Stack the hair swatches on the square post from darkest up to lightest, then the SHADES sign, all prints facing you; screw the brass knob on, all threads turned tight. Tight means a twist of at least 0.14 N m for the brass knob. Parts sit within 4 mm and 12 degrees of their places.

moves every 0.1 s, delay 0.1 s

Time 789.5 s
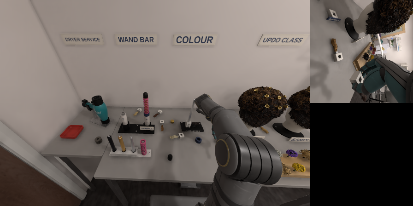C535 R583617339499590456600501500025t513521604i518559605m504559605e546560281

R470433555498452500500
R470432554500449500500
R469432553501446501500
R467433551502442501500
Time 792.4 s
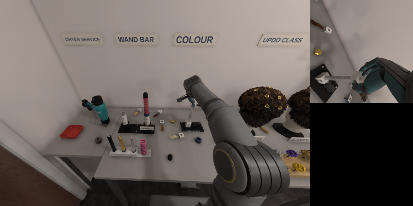C535 R557598380541591498504500600025t513521604i518559605m504559605e543558276

R500567500
R500566500
R500562500
R500551500t500512497m500495498e506504512
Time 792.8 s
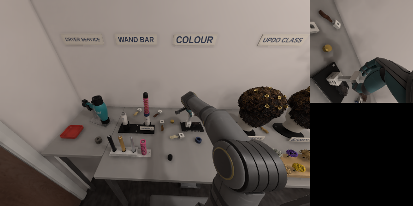C535 R558618380541591498505500600025t513521604i518559605m504559605e543558277

R500539500t500509498i500494499m500496499
R500525500t500503500i500498500m500499500
R500514500t500499500i500501500m500501500
Rt500499500i500501500m500502500
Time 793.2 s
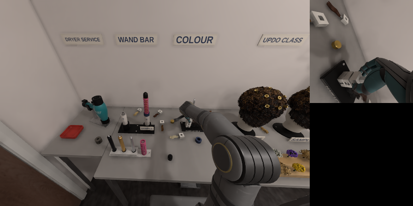C535 R557630380541591498505500600027t512520604i518559605m504560605e545559280

Rt500499500i500502500m500502500
Rt500498500i500503500m500503500
Rt501494500i500506500m500505500
Ri500505500
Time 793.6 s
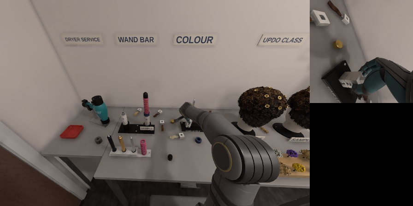C535 R557631380541591498504500600030t512519605i518561605m503562605e545559281

Rt500495500i500503500
Rt500499500i500499500m500499500
R495495500t500498500i500501500m500501500
R488489501t500498500
R479482502m500502500
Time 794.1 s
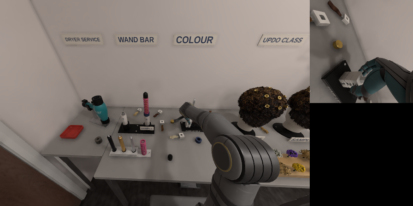C535 R557631380541591498504500600039t513513604i518565605m503565605e545559281

R471476503500499500500
R460475510500494499500
R448479519500487498500
R440486530500477496500
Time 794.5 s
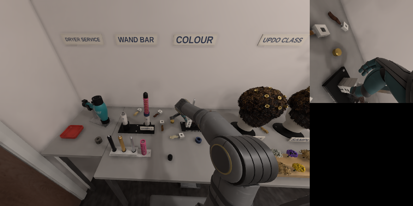C535 R550625381541591499503500600042t513512605i518567605m503567605e543559280

R435495537501469495500
R433502542502463495500
R433508545502459495500
R435513547503458495500
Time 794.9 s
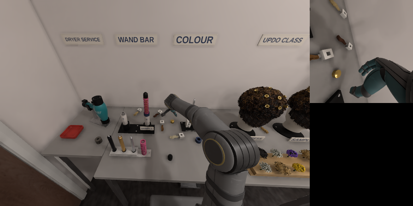C535 R531622391544589510476500597043t513512605i518567605m503567605e542562288

R437517548504457495500
R449525547504462496500
R463533545504469497500
R480536537503479498500
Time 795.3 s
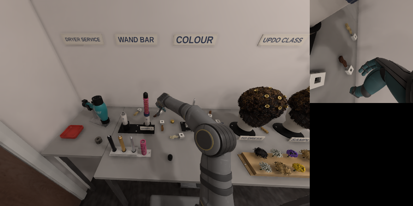C535 R512626405540587531438501578043t513512605i518567605m503567605e543571301

R494534528e506533527
R502525517
R505516510
hold
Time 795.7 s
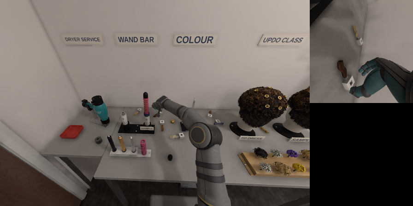C535 R507636415535585539425501566043t513512605i518567605m503567605e545582311

hold
hold
hold
R503505502
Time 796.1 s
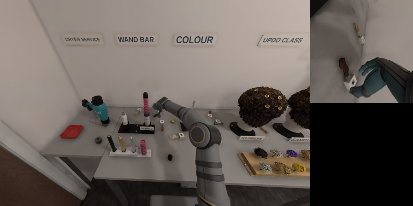C535 R508638417535585540425500566043t513512605i518567605m503567605e545584312

R504511504
R506515506
R506516507t500503500i500497500m500497500
R506513506t500509500i500492500m500491500
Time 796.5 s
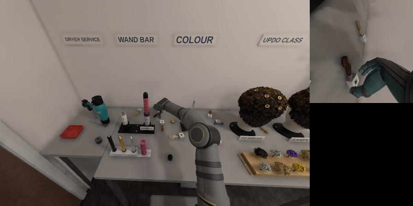C535 R509641418535585540425500566043t513512605i518567605m503567605e545585313

R505510504t500512500i500488500m500488500
Rt500504500i500496500m500497500
R502503501t500505499i500497499m500499499
Rt501510498i500496499m500499499
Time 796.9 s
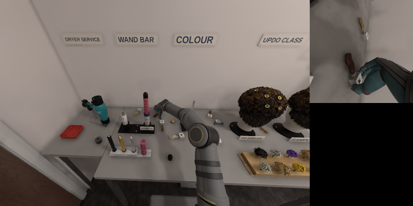C535 R510644419535585540425500566028t513518605i518559605m503559606e545587314

Rt501514496i499493498m500496498
Rt501512497m500496499
Rt501512497i499491498m500495499
Ri500491498
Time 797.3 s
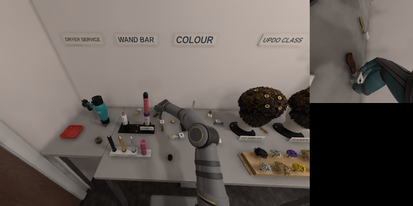C535 R510645419535585540425500566025t512521604i517559605m503559605e545587315

hold
R501497500
R501486500
R502472498
R508457488499498501500
R515449474498495503500
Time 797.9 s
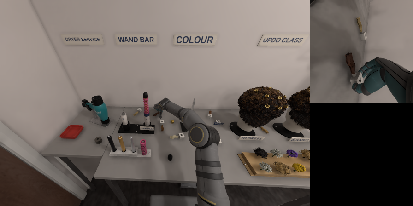C535 R510640419535585540425500566025t512521604i518558605m503559605e546586314

R527454455496490505500
R535464440494486506500
R542476429492483506500e563474445
R545483424491482507500e565485442
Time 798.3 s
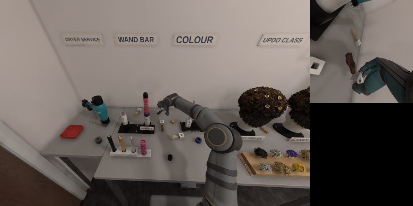C535 R518627406527588539419499558025t512521604i518558605m503559605e555577305

R549486423490481507500e565497443
R553486425489480507500
R560486431489480507500
R567486438489481507500
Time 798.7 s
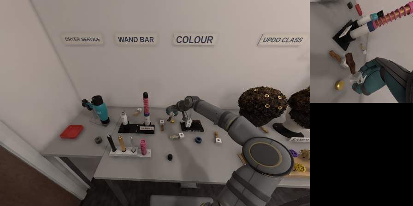C535 R531623384514593534409498542025t512521604i518558605m503559605e574574288

R574490446492484506500
R579494454494488504500
R584500465499495501500
R587505476502501499500
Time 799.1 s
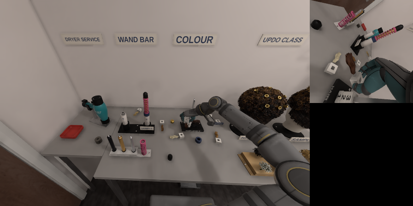C535 R549619368503596528404495527025t512521604i518558605m503559605e585578275

R589509487506506497500
R590513495509511495500
R589516502511514493500
R588519508512516492500
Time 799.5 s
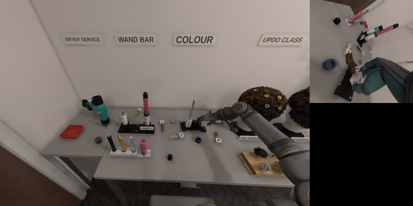C535 R576622364508594534405496532025t512521604i518558605m503559605e591584266

R587521512511516492500e513522494
R584525515511515492500
R575533515509513493500
R562540514507510494500
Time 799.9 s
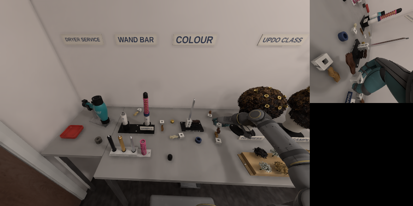C535 R602628368521588542412498547025t512521604i518558605m503559605e595590263

R541543510504507496500
R522541506t501509498i500494499m500496499
R509530503t500503500i500498500m500499500
Rt500499500i500501500m500501500
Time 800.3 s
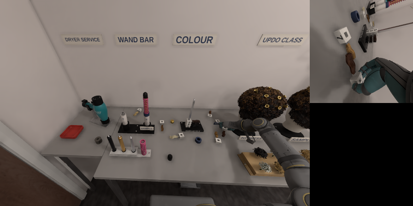C535 R615640371527585545415499553026t513521604i518559605m503559605e598597265

R500508501t500499500i500501500
Rt500498500i500502500m500502500
Rt500498500i500502500m500503500
Rt500494500i500506500m500506500
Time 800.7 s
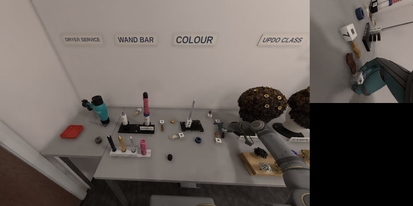C535 R615643371528585545415500553030t512518604i518561605m503561605e599599265

Rt500494500m500506500
hold
Ri500502500
hold
Ri500501500
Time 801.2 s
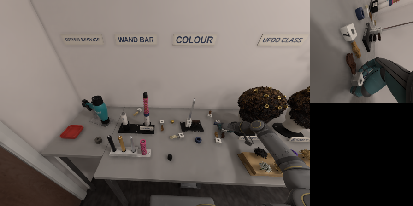C535 R615643371528585545415500553042t512512604i518567605m503567605e599599265

R499499501
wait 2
R497492496
R494483491
R490471485500503500500
R488464482498508501500
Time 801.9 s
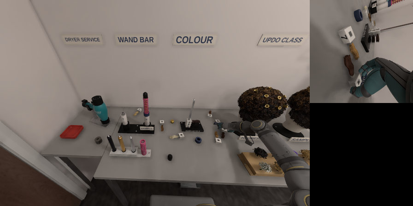C535 R614641370528585545415500553042t512512604i518567605m503567605e599598264

R487464485495522504500
R489469489491538508500
R492477495490551512500
R496485499490558515500
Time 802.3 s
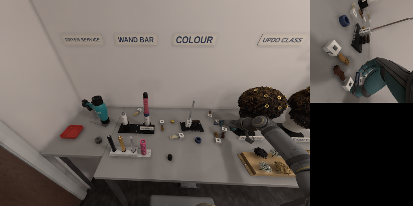C535 R611630365533588533430500572042t512512604i518567605m503567605e594587259

R498490502493560517500
R500492503495561518500
R502492503499562518500e449465529
R503491502501562518500
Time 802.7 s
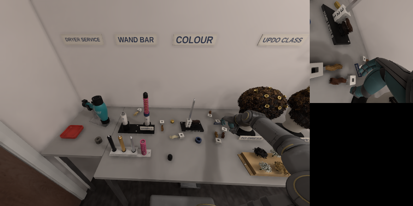C535 R610628364529596504484501599042t512512604i518567605m503567605e578569264

R503492501505563518500
R503492501507563517500
R503492501510563516500
R503492500512562514500
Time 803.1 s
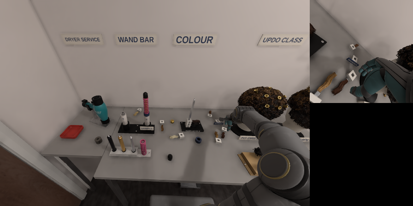C535 R610627364512599494540500592042t512512604i518567605m503567605e565562272

R502493499515562512500
R501494498517562510500
R500495498518563507500e488500512
R500496498519563505500
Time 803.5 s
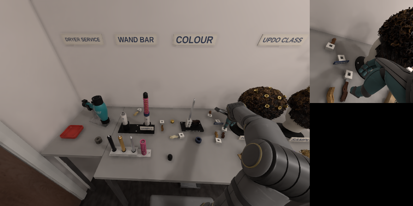C535 R611625364496600508591500542042t512512604i518567605m503567605e558560277

R500498500519563501500
R501502502519561499500
R503514506517555496500
R505526510514547495500
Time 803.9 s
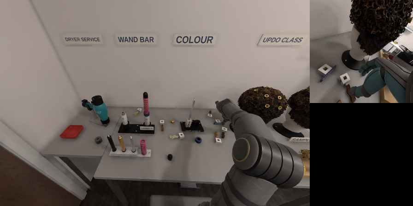C535 R611624365505596527598500480042t512512604i518567605m503567605e556561282

R506533512509532496500
R506532511
R505524508
R503515505501503499500
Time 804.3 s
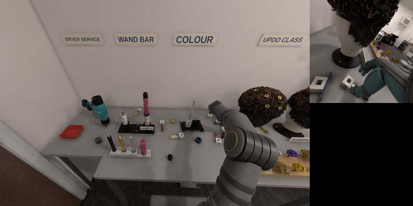C535 R613633368519593532586500448042t512512604i518567605m503567605e558567292

hold
hold
hold
hold
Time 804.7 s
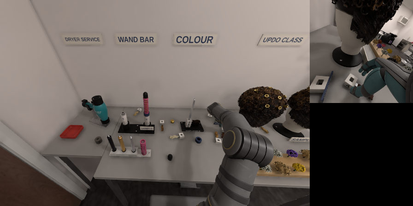C535 R614635369520593532585500447042t512512604i518567605m503567605e559569294

R502505502500501500500
R505511505
R506516506
R506518507500501500500t500503500i500497500m500497500
R504515506t500509500i500492500m500491500
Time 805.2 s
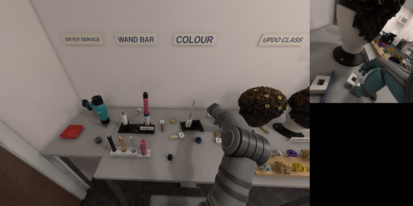C535 R615639370520593532584500446042t512512604i518567605m503567605e560570296

R503512504t500512500i500488500m500488500
Rt500503500i500496500m500497500
Rt501505499i500497499m500499499
Rt501510498i499496499m500499499
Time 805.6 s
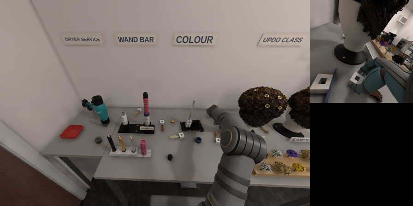C535 R616642371521593532584500446028t512518605i518559605m503559606e561573298

Rt501514496i499493498m501496498
Rt501512497
Rt501512497i500491498m500495499
hold
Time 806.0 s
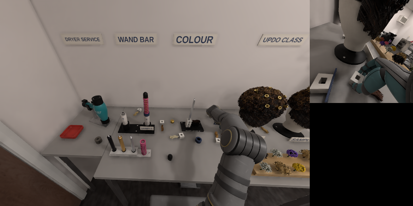C535 R616642371521593532584500446025t513521604i517559605m504559605e561573298

hold
R500487500
R499472501500499501500e500493492
R494451504500492501500e496485484
R487437507499482501500e492479476
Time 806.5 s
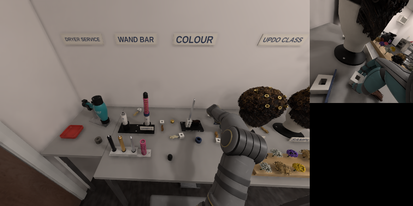C535 R615640371520593532584500446025t513521604i518559605m503559605e561572297

R475428512499468501500e487473467
R465426516498455502500
R457427520498446502500
R452429522498440501500
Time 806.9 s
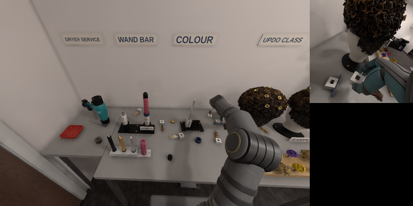C535 R610621374510593535595501469025t513521604i518559605m503559605e558565289

R448430522498437500500
R446431520499435500500
R443432516500434499500
R441434511501434500500
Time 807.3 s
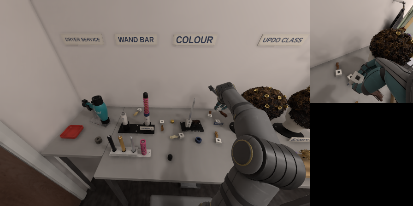C535 R594600381487594531595503530025t513521604i518559605m503559605e555560280

R437437505503435500500e517506500
R434442500503436501500e521510508
R432454495504438502500e522513512
R434469493504443503500
